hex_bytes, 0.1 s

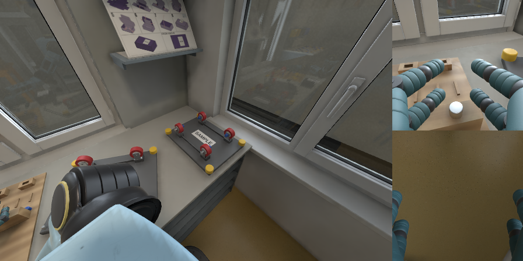R 329 692 -231, 0 100 1, 57 -1 82, 112, tips 19 -66 131, 19 66 131, -19 66 131, -19 -66 131. L -687 490 156, -35 20 91, 93 0 36, 27, tips 19 22 131, 19 -22 131, -19 -22 131, -19 22 131. Base. Head 44 41. Camera 1265, 0 65 76, 100 0 0

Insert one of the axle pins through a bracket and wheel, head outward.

8008008008008008000008008008008008008008008008008008008007CD7FD810800800800C28800800800800800800800800800800800800800800800800800
